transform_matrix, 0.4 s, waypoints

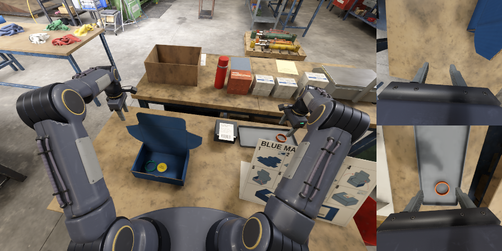R 551 -515 111, -1 1 -100, 100 0 -1, 77. L 591 324 181, 0 0 -100, -100 1 0, 50. Base. Head 0 50. Camera 51 -1 737, 64 0 -77, 0 -100 0
right matrix: 0.001 1.000 -0.010 0.551 1.000 0.000 0.011 -0.515 0.011 -0.010 -1.000 0.111; gripper: 0.077
left matrix: -0.006 -1.000 0.000 0.591 -1.000 0.006 0.001 0.324 -0.001 0.000 -1.000 0.181; gripper: 0.050
base: 0.000 0.000 0.000
head: -0.002 0.873

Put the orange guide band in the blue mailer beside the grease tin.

right matrix: -0.002 1.000 -0.005 0.561 1.000 0.002 0.006 -0.545 0.006 -0.005 -1.000 0.086
left matrix: -0.006 -1.000 0.000 0.591 -1.000 0.006 0.000 0.324 0.000 0.000 -1.000 0.181
